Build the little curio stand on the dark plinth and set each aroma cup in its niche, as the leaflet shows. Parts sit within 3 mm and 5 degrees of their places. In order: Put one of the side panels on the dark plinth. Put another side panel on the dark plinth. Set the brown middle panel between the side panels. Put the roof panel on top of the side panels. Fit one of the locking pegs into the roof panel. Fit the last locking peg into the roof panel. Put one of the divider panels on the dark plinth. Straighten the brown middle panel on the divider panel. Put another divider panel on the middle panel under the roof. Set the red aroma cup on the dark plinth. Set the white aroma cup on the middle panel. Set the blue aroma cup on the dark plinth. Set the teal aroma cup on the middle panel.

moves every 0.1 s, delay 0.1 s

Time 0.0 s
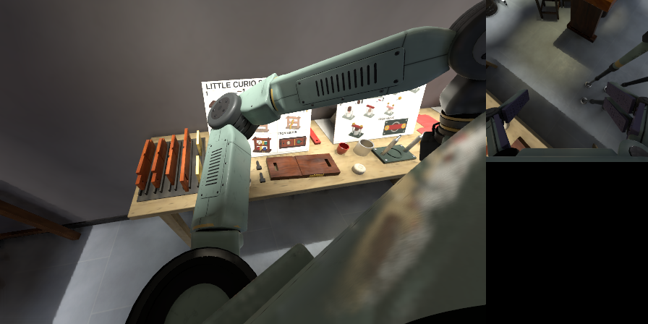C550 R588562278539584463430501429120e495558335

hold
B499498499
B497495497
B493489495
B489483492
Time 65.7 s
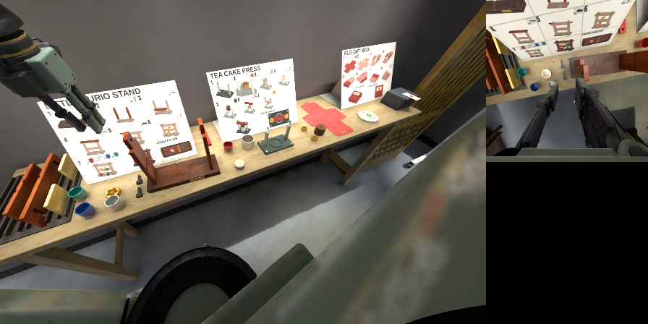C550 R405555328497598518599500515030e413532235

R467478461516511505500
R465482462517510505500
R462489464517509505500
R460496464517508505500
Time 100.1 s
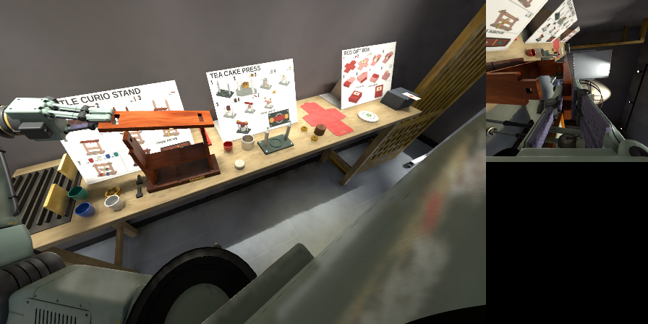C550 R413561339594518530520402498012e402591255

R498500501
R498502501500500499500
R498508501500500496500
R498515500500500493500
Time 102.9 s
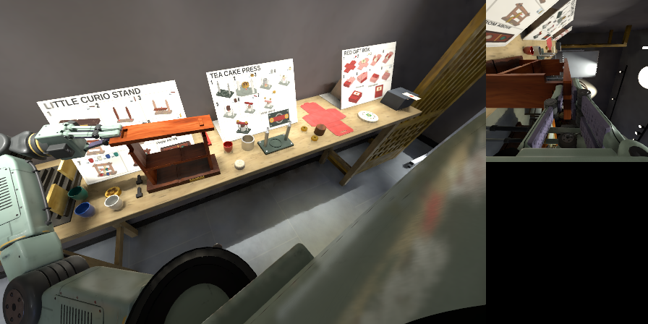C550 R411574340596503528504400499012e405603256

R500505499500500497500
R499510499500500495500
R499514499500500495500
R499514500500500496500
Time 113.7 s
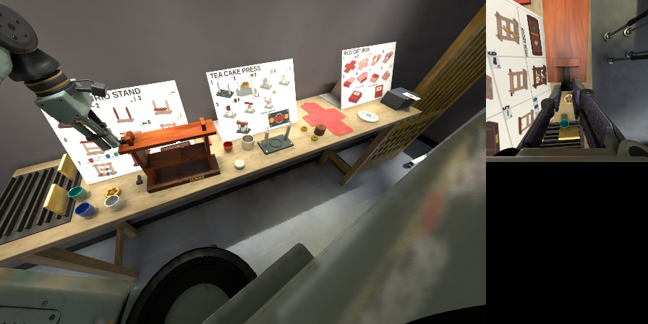C550 R407576337512599504531500405019e407545249

R493500498
R496500499
hold
hold
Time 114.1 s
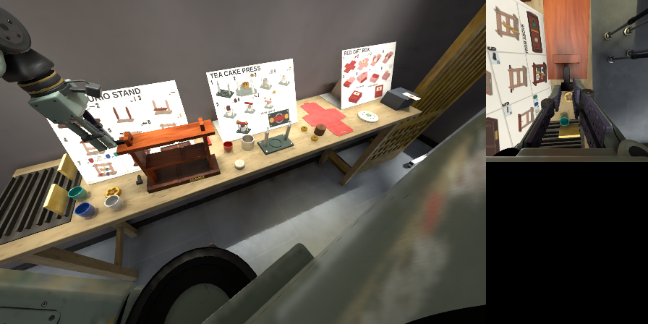C550 R405576336512599504531500405019e406545249

hold
hold
hold
hold
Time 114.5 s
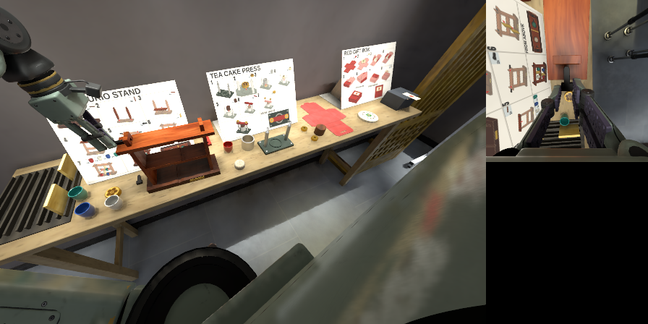C550 R405576336512599504531500405019e407545249

hold
R499500499501500500500
hold
R502500500
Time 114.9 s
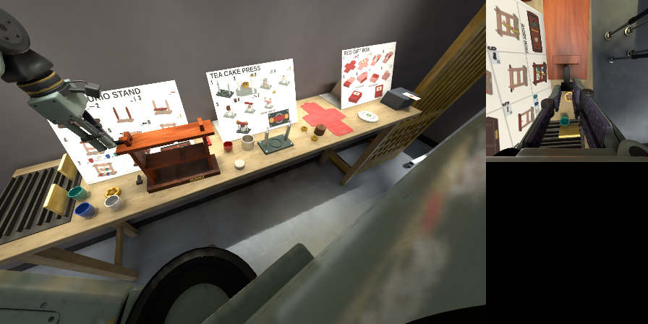C550 R405576336512599505531501405019e406545248

R505500501
R506500502
R505500502
R503500501
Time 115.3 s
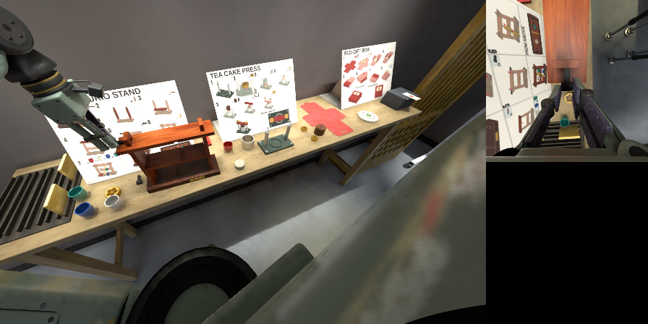C550 R407576337511599505531501405019e406545249

hold
hold
hold
hold
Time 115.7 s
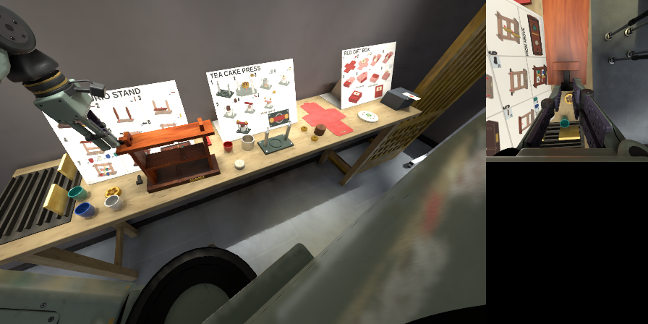C550 R407576337512599505531501405019e406545249

R500500500500500499510
R500500500500500499509
hold
hold
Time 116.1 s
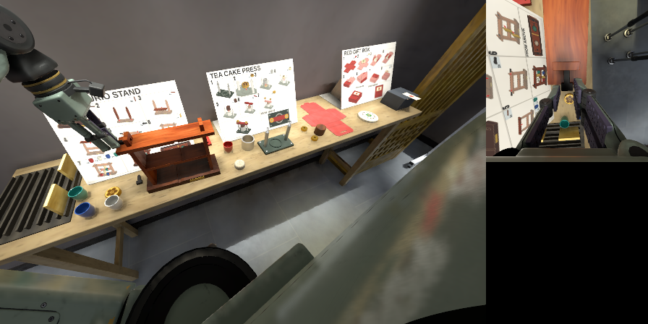C550 R407576337513599505531501405028e406545249

hold
hold
hold
hold
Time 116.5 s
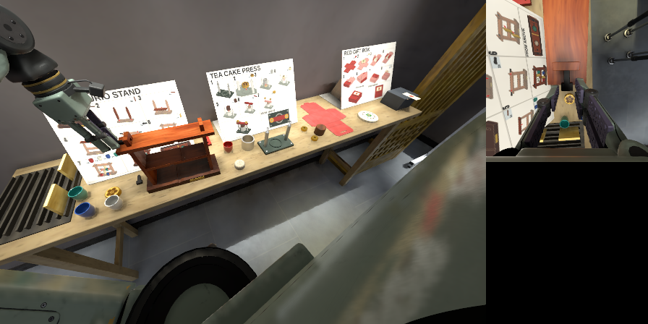C550 R407576337512599505531501405028e406545249

R494500498499500504500
R488500497498499507500
R486500496497499508500
R486500496497499508500
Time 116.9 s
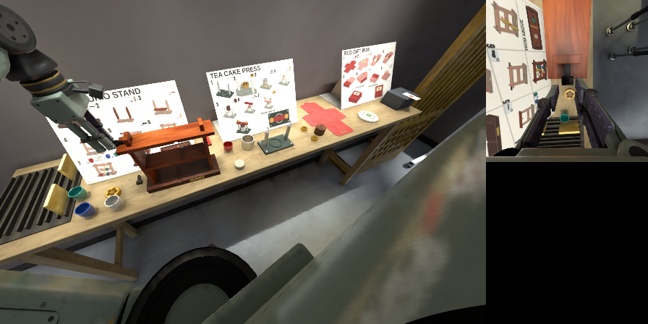C550 R403576335504600502532501405028e407543249

R489500501498499505500
R492500507
R496501511
R499500512
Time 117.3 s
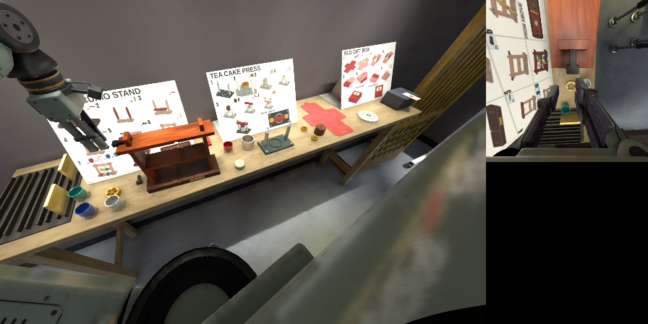C550 R399576338500600500533500405028e408542252

R503500508
R506500505
R509500503
R511500504
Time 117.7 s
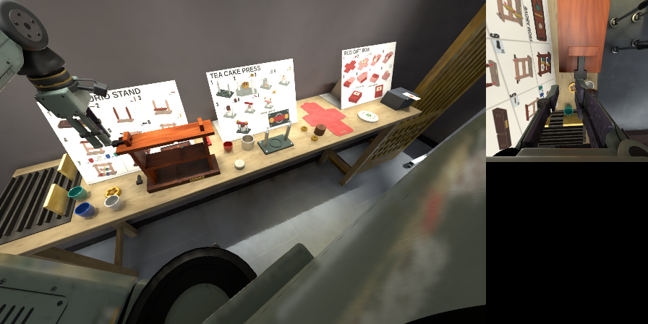C550 R402576340500600500533500405028e408541254

R511500504
R510500503
R506500502
hold
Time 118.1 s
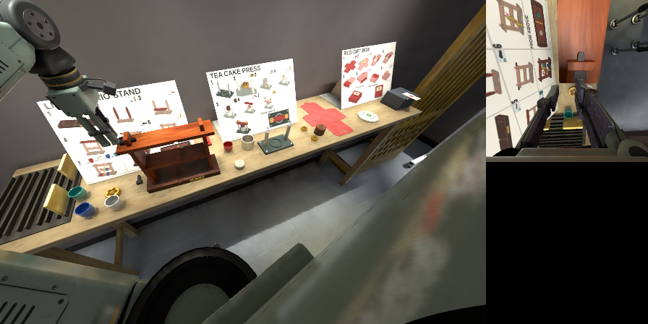C550 R406576342500600500533500405028e408541255

hold
hold
hold
R497488499
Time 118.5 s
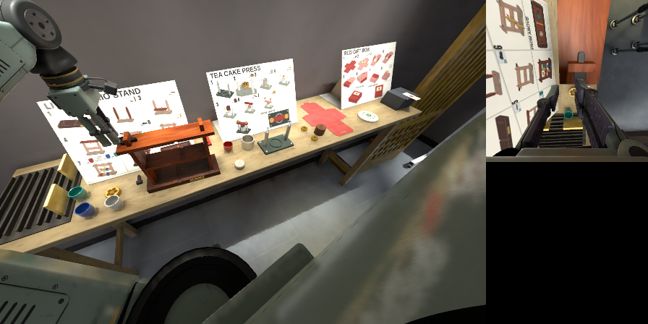C550 R406576342500600500533500405028e408541255

R493479497500501500500
R490484493500508500500
R487500489500516500500
R485521487500522499500
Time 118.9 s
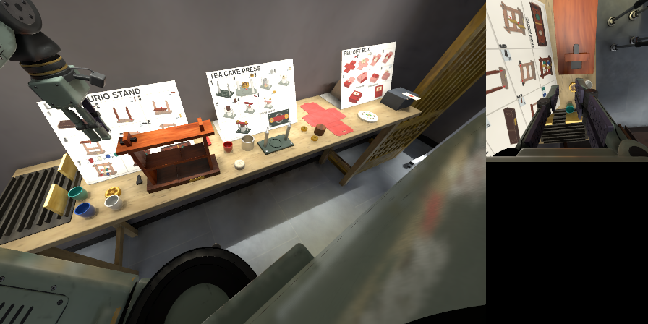C550 R401571339500600501521501402028e409540254

R486538487500526499500
R489544488501528499500e489528482
R490542489501528499500e494517480
R492539490501528499500e496513483
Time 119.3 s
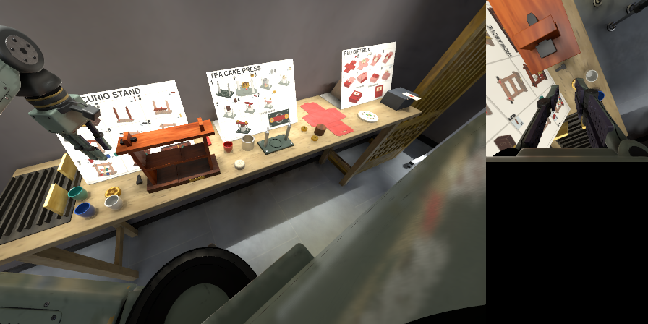C550 R396588334502600501481502402028e405550246

R494537492501528499500
R497532496502528499500
R499528498502528498500
R502525500502528498500
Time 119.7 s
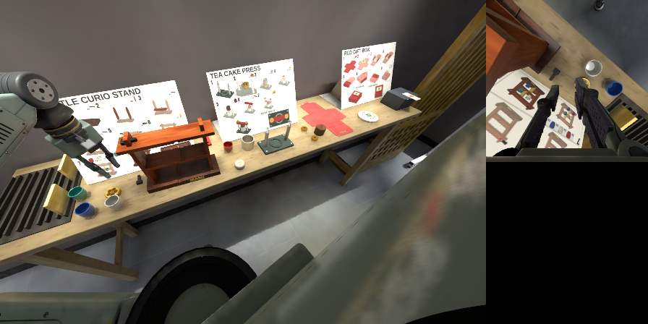C550 R395602331505600502441505419028e402560242

R504521503503527498500
R508515506503526498500
R510511509503525498500
R511511509503520498500
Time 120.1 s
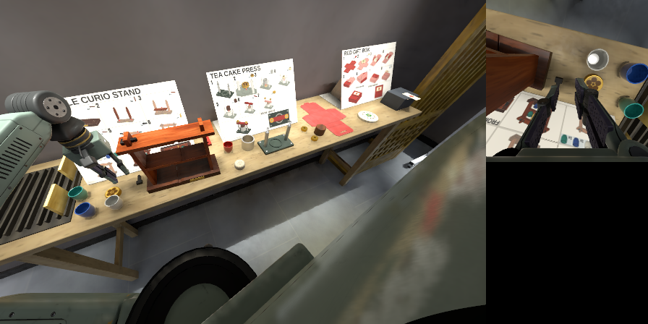C550 R398610334509600504415510449028e401567243

R509513507503514499500
R506513504502508499500
R503510502
R501506501
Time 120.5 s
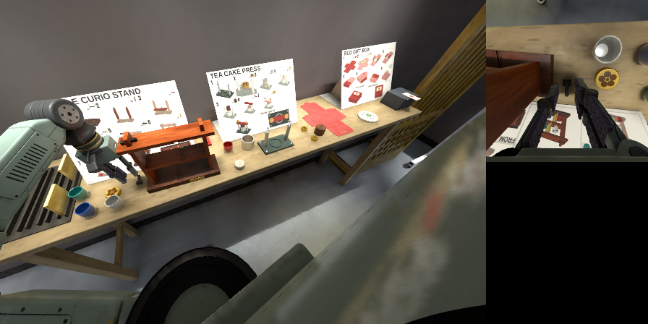C550 R400615336511599505409513462028e401571244

R500502500
hold
hold
hold
